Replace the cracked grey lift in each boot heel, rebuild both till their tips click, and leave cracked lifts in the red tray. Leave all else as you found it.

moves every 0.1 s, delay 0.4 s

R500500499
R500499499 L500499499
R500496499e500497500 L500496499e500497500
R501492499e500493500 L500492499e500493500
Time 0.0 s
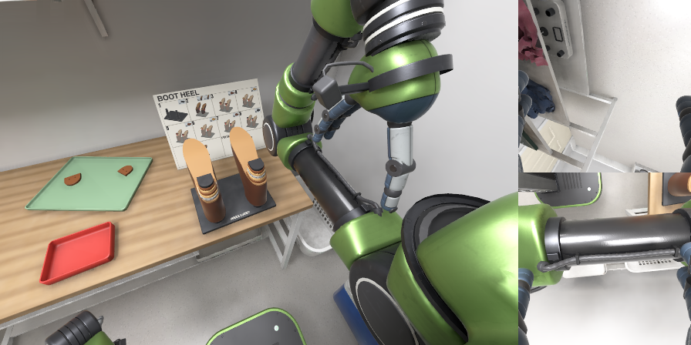C548 R532549302500600500466500594126t500425646i512574647m488574647e516572350 L376695252456588519527533410126t500575645i512426647m488426647e464653206 E479548

R501488498e500489500 L501488499e500488500
R501484498e500485500 L501484499e500484500
R501480499e500481500 L501480500e500480500
R500476499e500477500 L500476500e499476500
R500472499e500473500 L500472500e499473500
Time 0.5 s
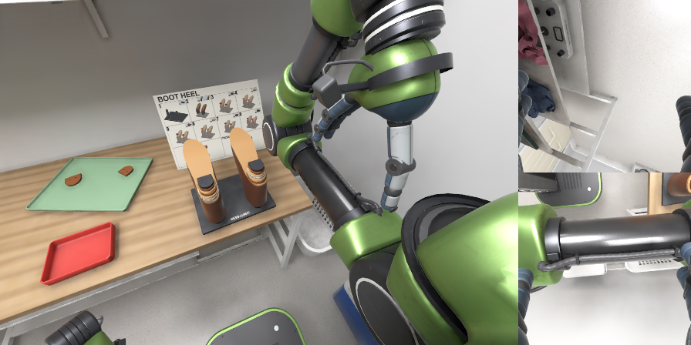C548 R532549302500600500466500594126t500425646i512574647m488574647e516572350 L376695252456588519527533410126t500575645i512426647m488426647e464654206 E479548

R500469499e500470500 L500468499e499472501
R501466499e500467500 L500466499e499472501
R501467499e500468500 L500467499e499472501
R501468498e500469500 L500468499e499472501
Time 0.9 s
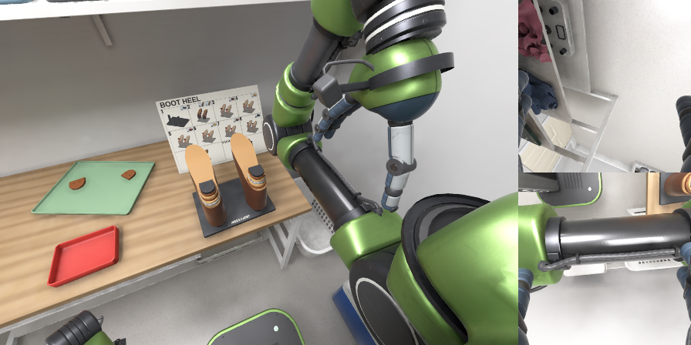C548 R532548302500600500466500594126t500425646i512574647m488574647e516573350 L376695252456588519527533410126t500575645i512426647m488426647e464655206 E479548

R500470498e500471500 L500471499e499472500
R500471499e500472500 L500471500e499472500
R500472499e500473500 L500472500e499472500
R501472499e500473500 L500471500e499472500
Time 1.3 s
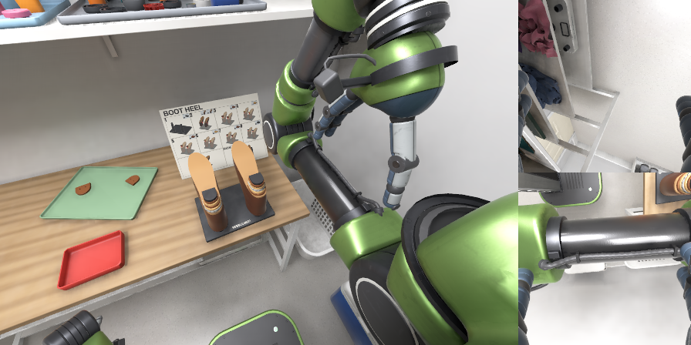C548 R532547302500600500466500594126t500425646i512574647m488574647e516571350 L376694252456588519527533410126t500575645i512426647m488426647e464655206 E479548

R501473499e500473500 L501472499e500472500
R501471499e500472500 L501471499e500472500
R501472499e500473500 L501472499e500472500
R500472498e500473500 L500473499e500472500
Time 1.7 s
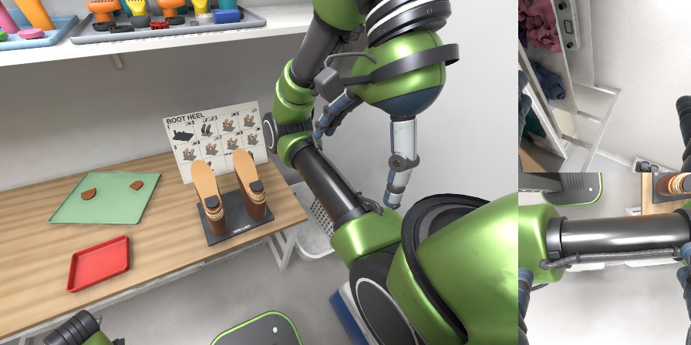C548 R532547302500600500466500594126t500425646i512574647m488574647e516571350 L376694252456588519527533410126t500575645i512426647m488426647e463655206 E479548

R500472498e500473500 L500472499e499472500
R500472498e500473500 L500472499e500472500
R501472499e500473500 L500472499e500472500
R501471499e500472500 L500471499e499472500
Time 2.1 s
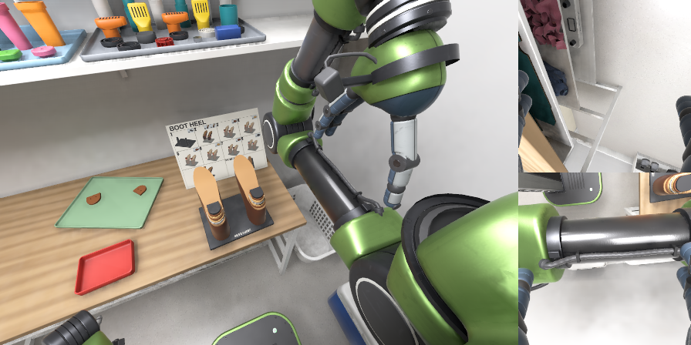C548 R532547302500600500466500594126t500425646i512574647m488574647e516571350 L376694252456588519527533410126t500575645i512426647m488426647e464655206 E479548

R501471499e500472500 L500471499e499472500
R500472499e500473500 L501472500e499472500
R500471499e500472500 L500471500e499472500
R500472498e500473500 L500472499e499472500
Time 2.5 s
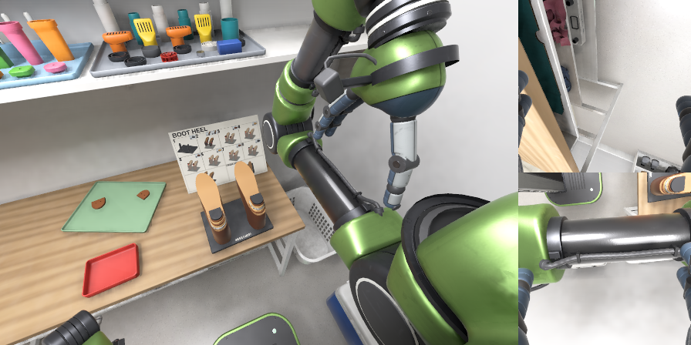C548 R532547302500600500466500594126t500425646i512574647m488574647e516571350 L376694252456588519527533410126t500575645i512426647m488426647e464655206 E479548

R501472498e500473500 L500472499e500472500
R501471498e500472500 L501471499e500472500
R501472499e500473500 L501472499e500472500
R501471499e500472500 L501471499e499472500
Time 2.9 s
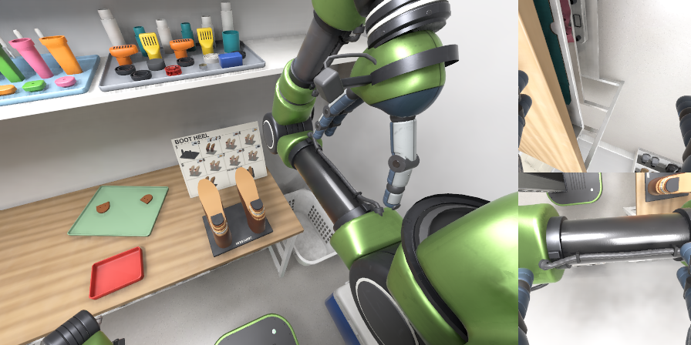C548 R532547302500600500466500594126t500425646i512574647m488574647e516571350 L376694252456588519527533410126t500575645i512426647m488426647e464655206 E479548

R500473499e500474500 L500472499e499472500
R500472499e500473500 L500472499e499472500
R500472498e500473500 L500472499e499472500
R501472498e500472500 L500472499e499472500
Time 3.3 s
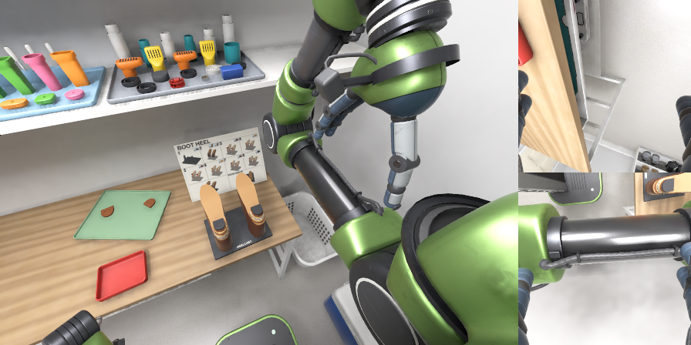C548 R532547302500600500466500594126t500425646i512574647m488574647e516571350 L376694252456588519527533410126t500575645i512426647m488426647e464655206 E479548

R501471498e500471500 L500471499e499472500
R501471499e500473500 L500472499e499472500
R501471499e500473500 L501471499e499472500
R500472499e500473500 L501472499e499472500
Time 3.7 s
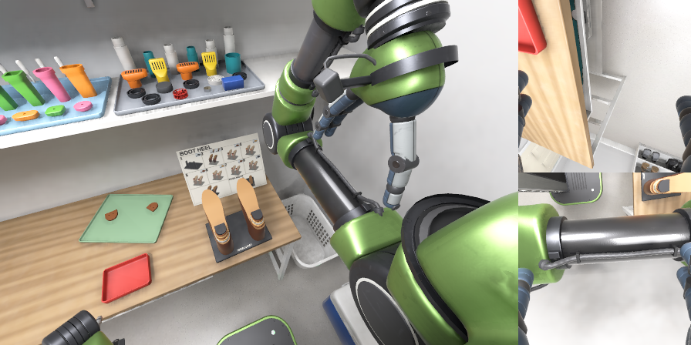C548 R532547302500600500466500594126t500425646i512574647m488574647e516571350 L376694252456588519527533410126t500575645i512426647m488426647e464655206 E479548

R500472498e500473500 L501472499e499472500
R500471498e500472500 L500471499e499472500
R501472498e500473500 L500472499e499472500
R501473499e500474500 L500472499e499472500
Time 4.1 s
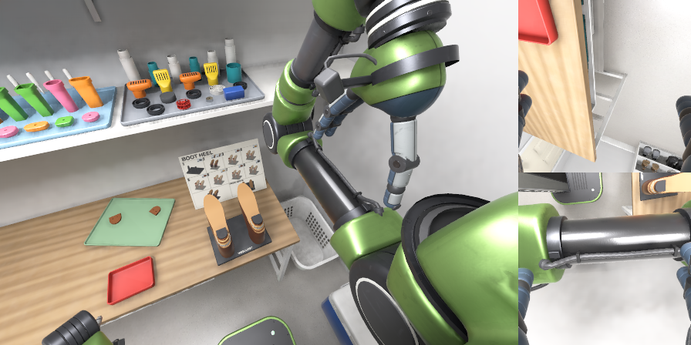C548 R532547302500600500466500594126t500425646i512574647m488574647e516571350 L376694252456588519527533410126t500575645i512426647m488426647e464655206 E479548

R501475499e500476500 L500475499e500472500
R501478499e500479499 L501478499e500472500
R501482498e500483499 L501482499e500477500
R501486498 L501486499e500484500
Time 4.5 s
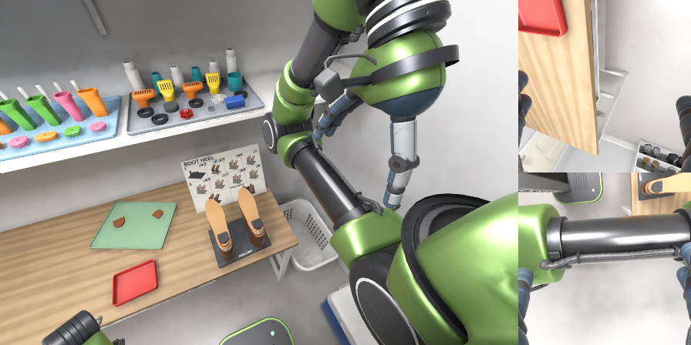C548 R532547302500600500466500594126t500425646i512574647m488574647e516571350 L376694252456588519527533410126t500575645i512426647m488426647e464655206 E479548

R500490498 L500490499e499491500
R500494499
hold
hold
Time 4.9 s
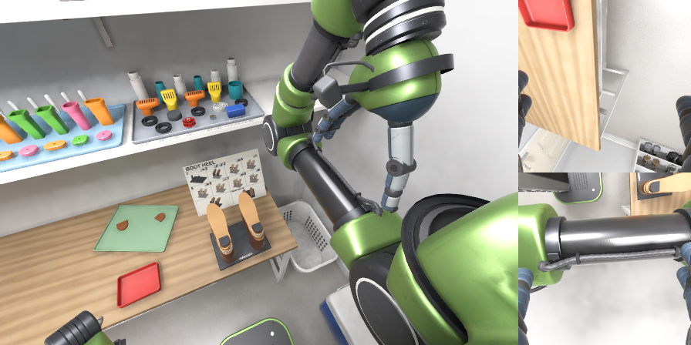C548 R532549302500600500466500594126t500425646i512574647m488574647e516572350 L376696252456588519527533410126t500575645i512426647m488426647e464654206 E479548

hold
hold
L501499499 B500501499
B502506493
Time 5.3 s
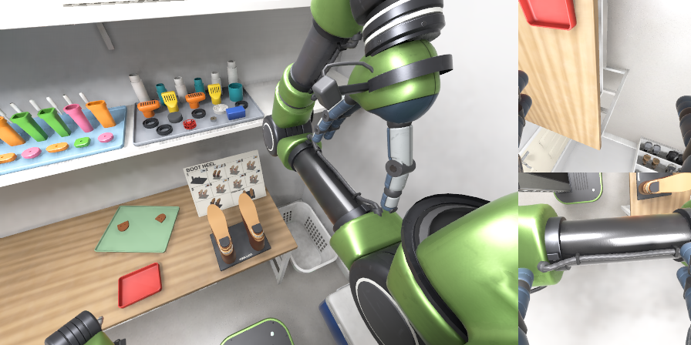C548 R532549302500600500466500594126t500425646i512574647m488574647e516572350 L376696252456588519527533410126t500575645i512426647m488426647e464653206 E479548

B504514484
B507523473
B510532463
B514540455
B516546447
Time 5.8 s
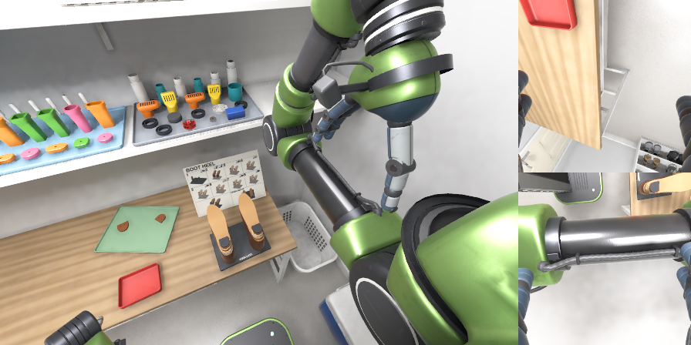C548 R532549302500600500466500594126t500425646i512574647m488574647e515572350 L375695252456588519527533410126t500575645i512426647m488426647e463653206 E479548

B518551440
B520556434
B522559430
B522561427
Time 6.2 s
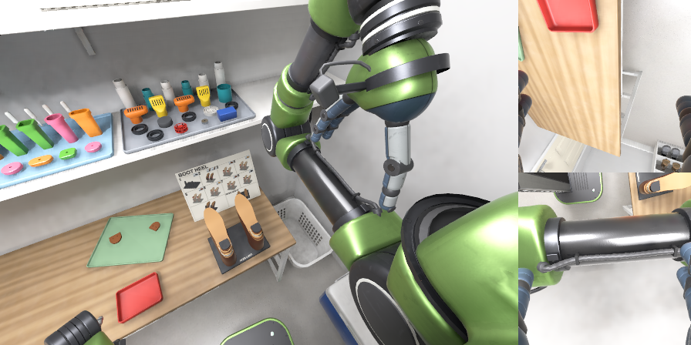C548 R531549302500600500466500594126t500425646i512574647m488574647e513572350 L375695252456588519527533410126t500575645i512426647m488426647e462654207 E479548

B523563426
B523563426
B522561428
B521558431
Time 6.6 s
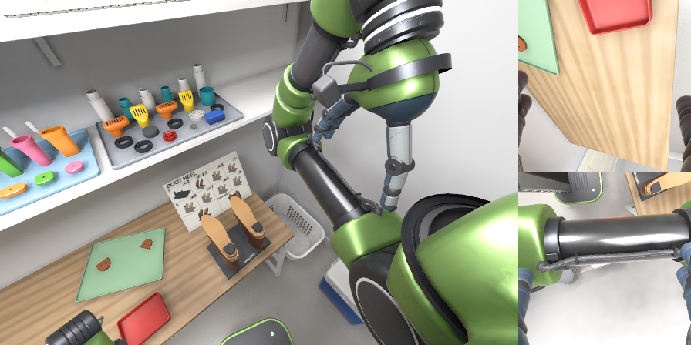C548 R532549302500600500466500594126t500425646i512574647m488574647e515572351 L375695253456588519527533410126t500575645i512426647m488426647e463654207 E479548

B519554436
B517549442
B515543449
B512536457
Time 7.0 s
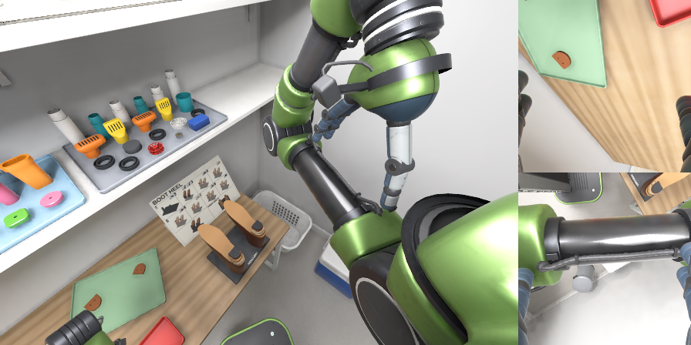C547 R532549302500600500466500594126t500425646i512574647m488574647e516572351 L376696253456588519527533410126t500575645i512426647m488426647e464654207 E479548

B509528467
B506520477
B504511487
hold
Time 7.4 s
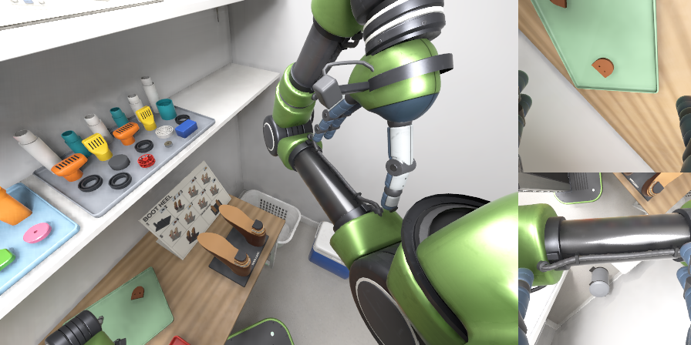C548 R533549302500600500466500594126t500425646i512574647m488574647e517572350 L376696252456588519527533410126t500575645i512426647m488426647e465653206 E479548

hold
hold
hold
hold
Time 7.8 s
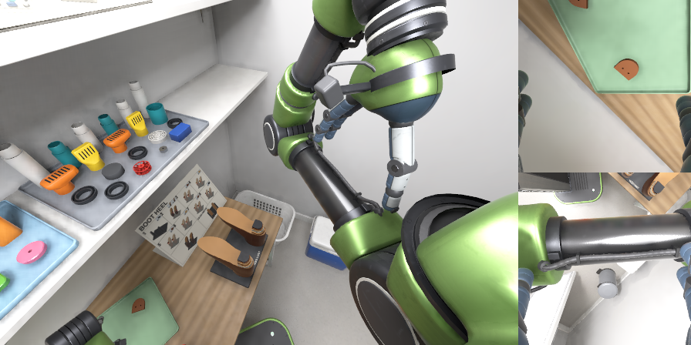C548 R533549302500600500466500594126t500425646i512574647m488574647e518572350 L377696252456588519527533410126t500575645i512426647m488426647e466653206 E479548

hold
hold
hold
hold
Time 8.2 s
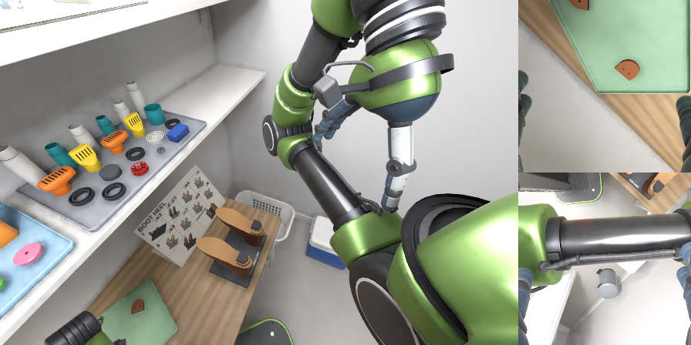C548 R532549302500600500466500594126t500425646i512574647m488574647e515572350 L375695252456588519527533410126t500575645i512426647m488426647e463653206 E479548

hold
E507501
E528504
E560510
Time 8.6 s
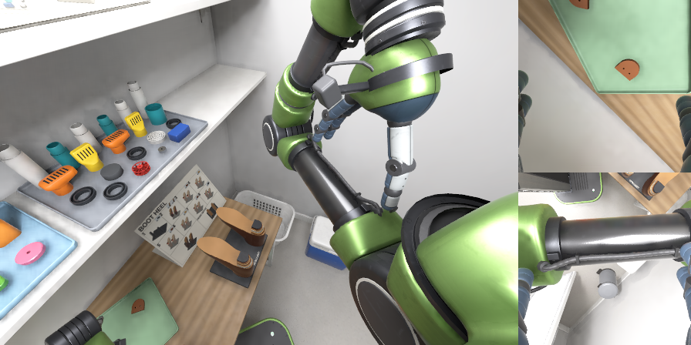C548 R532549302500600500466500594126t500425646i512574647m488574647e516572350 L376695252456588519527533410126t500575645i512426647m488426647e464653206 E479548

E593515
E615518
E620519
E607517
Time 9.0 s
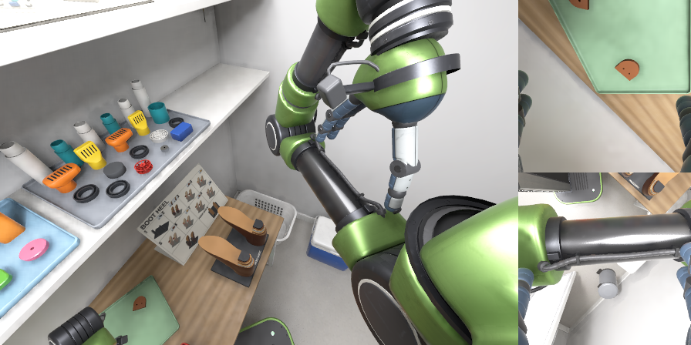C548 R535549301500600500469500595126t500425646i512574647m488574647e519572349 L376695256457588521524533409126t500575645i512426647m488426647e463653207 E481548

E578512
hold
hold
hold
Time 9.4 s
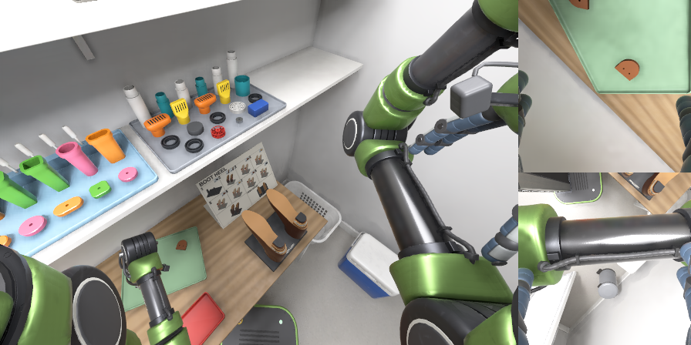C552 R561547279500600500512500599126t500425646i512574647m488574647e568570330 L399694306470588537483533407126t500575645i512426647m488426647e456652225 E506552

hold
hold
hold
hold
